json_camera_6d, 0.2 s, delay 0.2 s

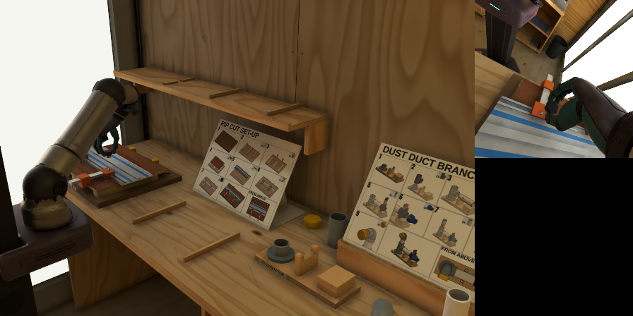R -499 -24 1828, 0 93 36, -84 20 -51, 24, tips 14 26 124, 24 65 125, 6 64 125, -10 43 56, -22 41 51. Base. Camera 811, -1 -93 -37
{"arm": {"position": [-0.499, -0.024, 1.828], "rotation": [0.546, 0.303, -0.781, -0.838, 0.203, -0.507], "gripper": 0.024, "thumb": [0.014, 0.026, 0.124], "index": [0.024, 0.065, 0.125], "middle": [0.006, 0.064, 0.125], "ring": [-0.010, 0.043, 0.056], "little": [-0.022, 0.041, 0.051]}, "base": [0.000, 0.000, 0.000]}

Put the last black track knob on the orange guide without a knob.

{"arm": {"position": [-0.505, 0.001, 1.844], "rotation": [0.614, 0.294, -0.733, -0.790, 0.234, -0.567], "gripper": 0.009, "thumb": [0.015, 0.039, 0.121], "index": [0.023, 0.058, 0.123], "middle": [0.006, 0.059, 0.123], "ring": [-0.010, 0.043, 0.056], "little": [-0.021, 0.041, 0.051]}, "base": [0.000, 0.000, 0.000]}
